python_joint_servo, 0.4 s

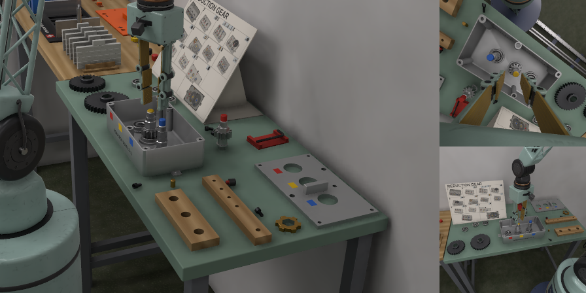R joints 61 11 133 0 36 2, 263 -419 133, 0 0 -100, 89 46 0, 44. Torso joints 26. Base. Camera -1310 152 869, 80 -39 -46, -41 -91 5
arm.servo_j([1.062, 0.188, 2.323, -0.003, 0.630, 0.027])
arm.gripper.move(0.044)
torso.move(0.026)
base.move(0.000, 0.000, 0.000)

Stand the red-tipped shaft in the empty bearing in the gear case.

arm.servo_j([1.194, 0.220, 2.205, -0.004, 0.719, -0.102])
